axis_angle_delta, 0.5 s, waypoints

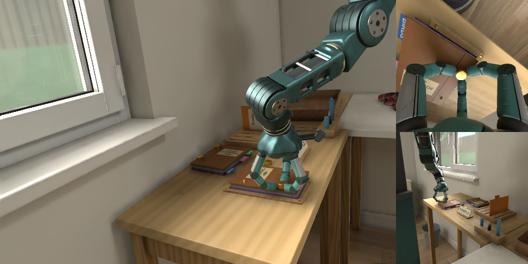R 428 153 20, 0 0 -100, 38 92 0, 24, tips 0 -21 136, 17 10 136, -17 10 136. Base. Camera 509 811 374, 14 -95 -28, -99 -11 -12

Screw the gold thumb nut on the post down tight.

position: -0.1 0.0 0.0; rotation: 0.01 0.00 -1.00 20.5; gripper: 0.2; thumb: 0.0 0.9 -0.4; index: -1.0 -0.6 -0.6; middle: 1.1 -0.6 -0.6
base: 0.0 0.0 0.0
